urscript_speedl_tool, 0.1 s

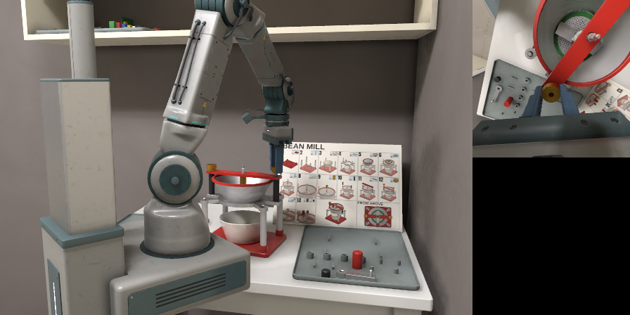R 113 253 1272, 0 100 0, -28 0 96, 28. Base. Camera 495, 0 17 98, 100 0 0

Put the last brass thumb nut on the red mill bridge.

speedl(in_tool([-0.001, -0.001, 0.023, 0.00, 0.00, 0.00]), a=5)
rq_move(212)
set_base([0.000, 0.000, 0.00])
